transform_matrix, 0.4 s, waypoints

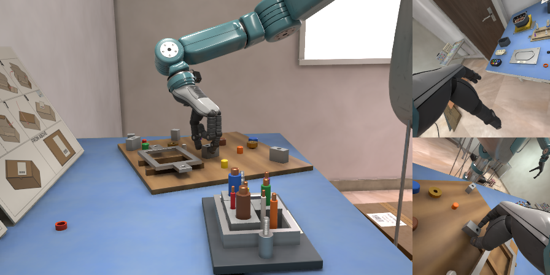R 316 -482 40, 0 0 -100, -20 98 0, 16, tips 15 25 125, 15 69 126, 6 43 74. L 373 499 248, 0 0 -100, -86 -50 0, 96, tips 15 12 123, 21 -106 124, 4 -106 125. Base. Camera 756 279 267, -49 -84 -23, -86 51 -2
right matrix: -0.979 -0.204 0.001 0.316 -0.204 0.979 0.001 -0.482 -0.001 0.001 -1.000 0.040; gripper: 0.016; thumb: 0.015 0.025 0.125; index: 0.015 0.069 0.126; middle: 0.006 0.043 0.074
left matrix: 0.504 -0.864 0.003 0.373 -0.864 -0.504 -0.003 0.499 0.004 -0.001 -1.000 0.248; gripper: 0.096; thumb: 0.015 0.012 0.123; index: 0.021 -0.106 0.124; middle: 0.004 -0.106 0.125
base: 0.000 0.000 0.000

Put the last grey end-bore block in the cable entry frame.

right matrix: -0.979 -0.204 0.001 0.316 -0.204 0.979 -0.001 -0.481 -0.001 -0.001 -1.000 0.040; gripper: 0.008; thumb: 0.015 0.031 0.125; index: 0.015 0.062 0.126; middle: 0.007 0.044 0.074
